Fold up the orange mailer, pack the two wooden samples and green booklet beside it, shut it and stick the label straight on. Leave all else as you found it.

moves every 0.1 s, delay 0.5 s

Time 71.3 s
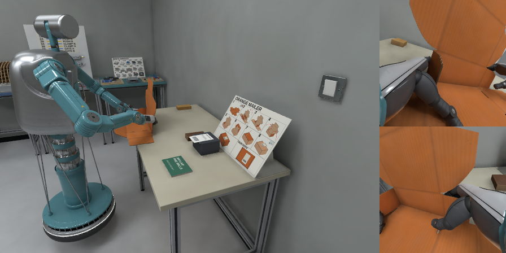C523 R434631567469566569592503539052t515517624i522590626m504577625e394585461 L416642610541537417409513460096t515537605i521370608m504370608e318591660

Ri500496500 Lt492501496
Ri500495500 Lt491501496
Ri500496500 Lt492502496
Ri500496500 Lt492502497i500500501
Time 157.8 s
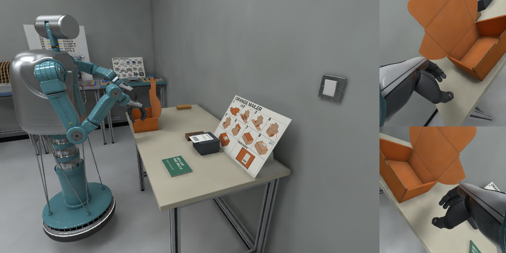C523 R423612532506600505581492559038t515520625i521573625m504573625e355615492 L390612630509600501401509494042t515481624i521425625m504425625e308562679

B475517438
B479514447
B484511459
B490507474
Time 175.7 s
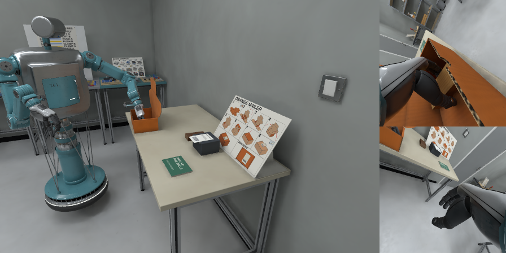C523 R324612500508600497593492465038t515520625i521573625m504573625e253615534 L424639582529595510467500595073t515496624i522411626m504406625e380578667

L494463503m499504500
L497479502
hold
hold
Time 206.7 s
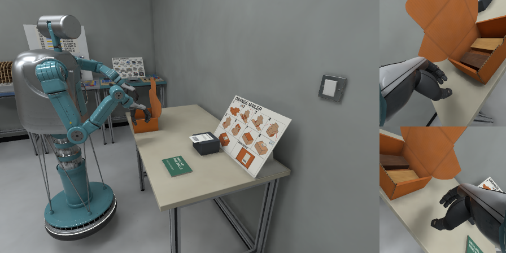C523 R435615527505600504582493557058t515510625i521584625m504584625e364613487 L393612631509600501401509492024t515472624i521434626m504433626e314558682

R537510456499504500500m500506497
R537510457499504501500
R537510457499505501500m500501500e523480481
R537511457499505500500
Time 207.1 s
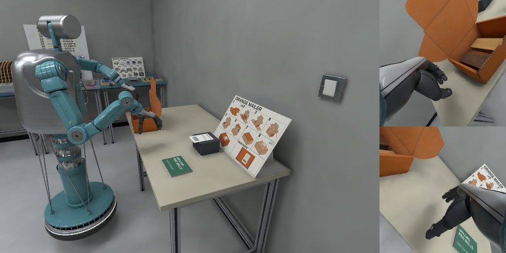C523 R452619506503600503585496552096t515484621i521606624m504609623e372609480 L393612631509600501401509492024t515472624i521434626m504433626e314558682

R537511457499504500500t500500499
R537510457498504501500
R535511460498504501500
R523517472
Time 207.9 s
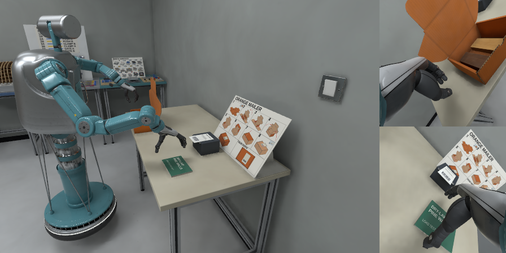C523 R482627472500600501590500543096t515479618i521615619m504615620e394589469 L393612631509600501401509492024t515472624i521434626m504433626e314558682

hold
hold
R500507500500501500500
R500515500
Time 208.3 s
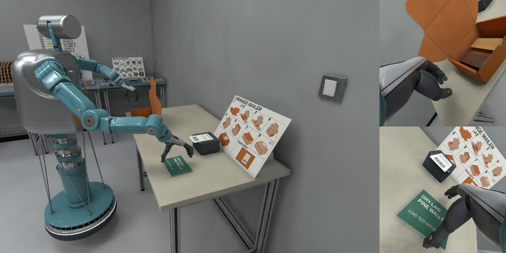C523 R486634467500600500591500542096t515479618i521615619m504615620e396587469 L393612631509600501401509492024t515472624i521434626m504433626e314558682

R500518500
R500516501
R499510501
R499505500
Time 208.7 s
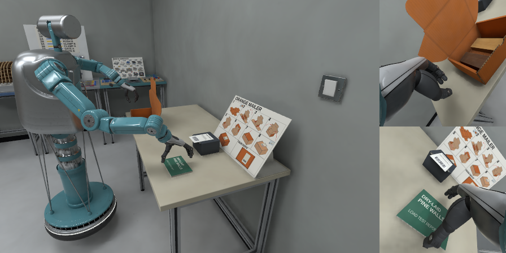C523 R486635467500600500591500541096t515479618i521615619m504615620e396587470 L393612631509600501401509492024t515472624i521434626m504433626e314558682

hold
hold
hold
Rt500505503i500496503m500494503
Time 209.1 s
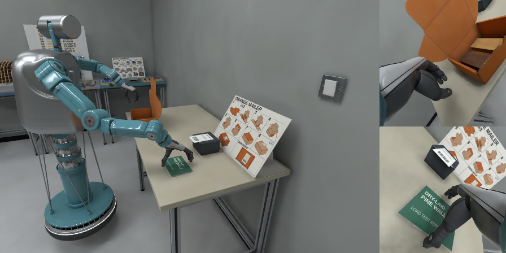C523 R486642467500600500591500541096t515479618i521615619m504615620e396587471 L393612631509600501401509492024t515472624i521434626m504433626e314558682

Rt500510506i500490506m500489505
Rt500510505i500489506m500488504
Rt500505502i500493503m500496502
Rt500505502i500495502m500497501
Rt500503501i499500500m500497501
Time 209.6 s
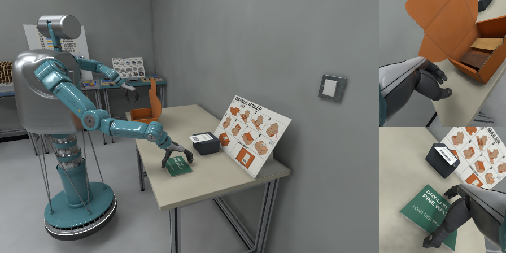C523 R486642467500600500591500541096t515480618i521614619m504614621e396587471 L393612631509600501401509492024t515472624i521434626m504433626e314558682

R500500500t500507502i500498500m500496500
Ri500498501
Rt500507502i500497501m500496500
Rt500509503i500495502m500493501
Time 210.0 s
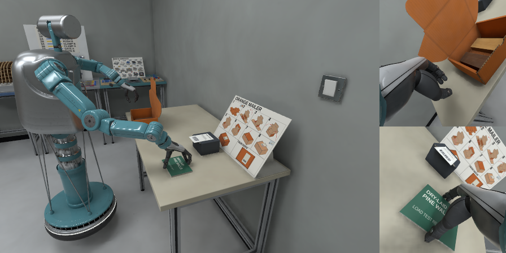C523 R486642467500600500591500541096t515487623i521604625m504605625e396587471 L393612631509600501401509492024t515472624i521434626m504433626e314558682

R496500501t500507502m500494500
R487501502500501500500t500508502
R478501503t500509503m500495500
R472502503t501510503
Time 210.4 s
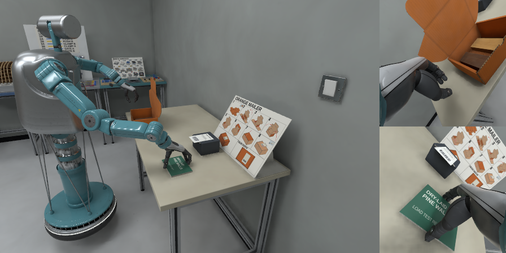C523 R486642467500600500591500541096t515488623i521604625m504604625e396587470 L393612631509600501401509492024t515472624i521434626m504433626e314558682

R469502503i500496501m500495501e468525496
R466504504t501504501i500497501m500500501
R466505504500501501500t500501500i500499500m500497500
R466505504i500501500
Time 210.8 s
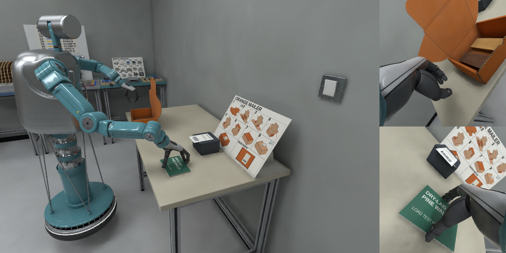C523 R480641468500600500592500540095t514491624i521601626m504601625e391592469 L393612631509600501401509492024t515472624i521434626m504433626e314558682

R467505504m500496500
R467504504t501501500
R469504504500501502500t501500500
R472504504t500499500i500501500m501497501
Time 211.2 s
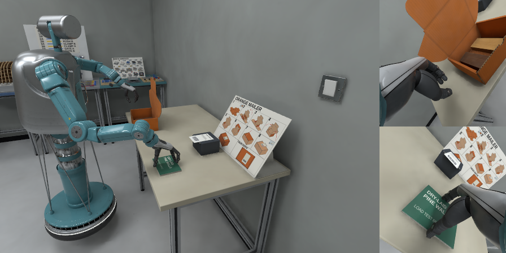C523 R467641469502600500592499539091t515494625i521599626m504601625e377602467 L393612631509600501401509492024t515472624i521434626m504433626e314558682

R480504502t500499500
R490504501i500501500
Rt500499500i500501500m500500501
Ri500501500
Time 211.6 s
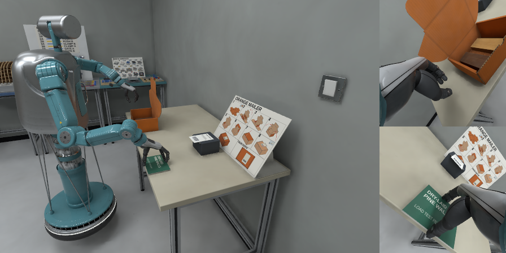C523 R456641470502600500592499538092t515494624i521600626m504601625e365607466 L393612631509600501401509492024t515472624i521434626m504433626e314558682

Ri501502499
Rt500496499i501504498m501503500
Rt500491496i501513494m501509497
Ri501516492m501511496
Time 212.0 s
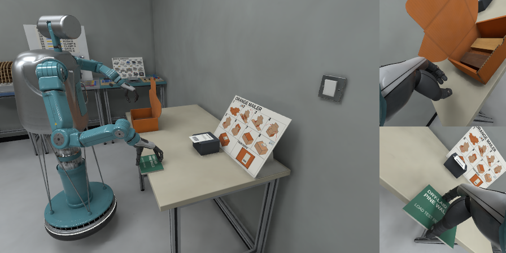C523 R451641471502600500593499538095t515492624i521602626m504603625e360609466 L393612631509600501401509492024t515472624i521434626m504433626e314558682

Ri501516491m501511496
Ri500511492m501507498
Ri500500498
Ri499495503m500501500
Ri500494504m500499500
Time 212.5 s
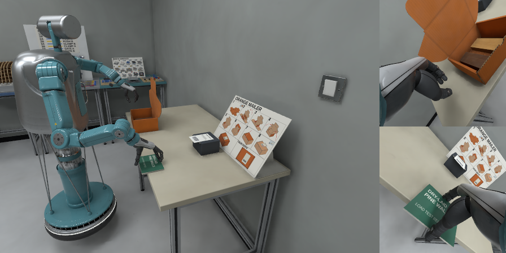C523 R451641471501600500593499538096t515483621i522611622m504612622e360609466 L393612631509600501401509492024t515472624i521434626m504433626e314558682

R500499500m499498501
R500493500i500498501m499497501
R500487500m499497501
R500483500m500497501
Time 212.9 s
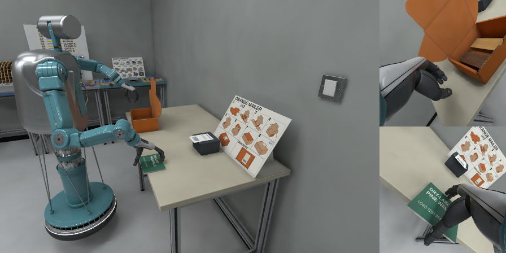C523 R451642471500600500593500538096t515484621i521615618m505617621e360609466 L393612631509600501401509492024t515472624i521434626m504433626e314558682

R500483500
R500489500
hold
hold
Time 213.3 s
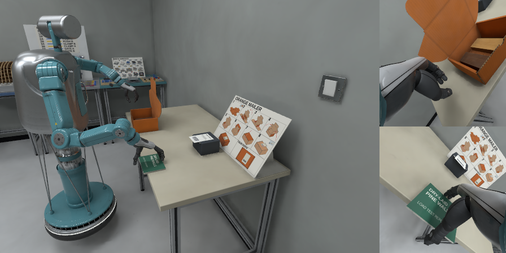C523 R451639471500600500593500538096t515483620i521611621m504614622e361608466 L393612631509600501401509492024t515472624i521434626m504433626e314558682

hold
R508507502
R515514504
R512520503
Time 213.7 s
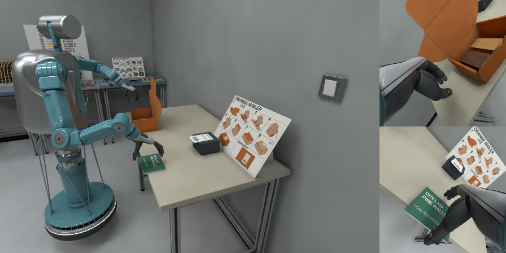C523 R451634471500600500593500538096t515483620i521611621m504612623e362607465 L393612631509600501401509492024t515472624i521434626m504433626e314558682

R505520501
R500513500
hold
R500501500
hold
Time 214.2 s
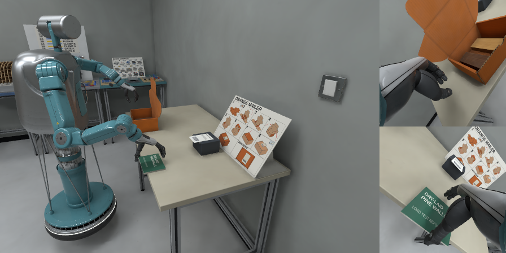C523 R455638472500600500593500538096t515483620i521611621m504612623e365607466 L393612631509600501401509492024t515472624i521434626m504433626e314558682

hold
Rt500504503i500495503m500494503
hold
Rt501505502i500494503m500494502
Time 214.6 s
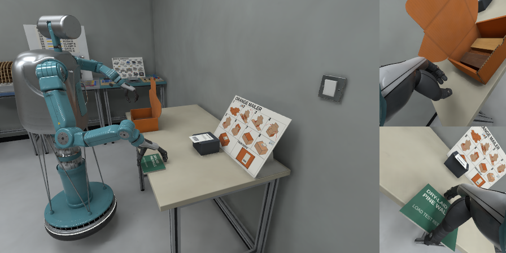C523 R455643472500600500593500538096t515483620i521611621m504612623e364608467 L393612631509600501401509492024t515472624i521434626m504433626e314558682

Ri500498501m500498500
Rt500507502i500496501m500497500
Rt500507502i500496501
Rm500497501
hold
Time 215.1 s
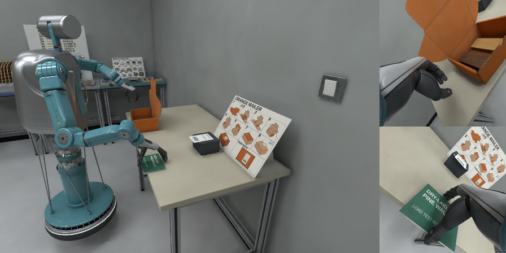C523 R455642472500600500593500538096t515486622i521607624m504609625e364608467 L393612631509600501401509492024t515472624i521434626m504433626e314558682

R498501499t500507502i500494502m500495501
R494501498
R490501496t500506502i499495502
R489501495m500497501
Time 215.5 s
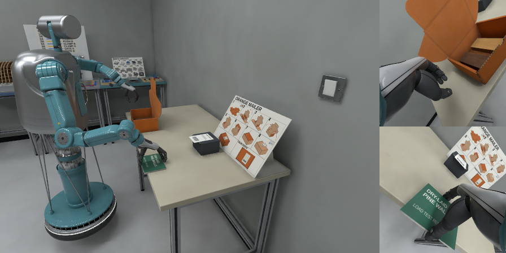C523 R455642472500600500593500538096t515489623i521606624m504607624e364608467 L393612631509600501401509492024t515472624i521434626m504433626e314558682

R491501496i500494502
Rt501507502
Ri500494502
hold
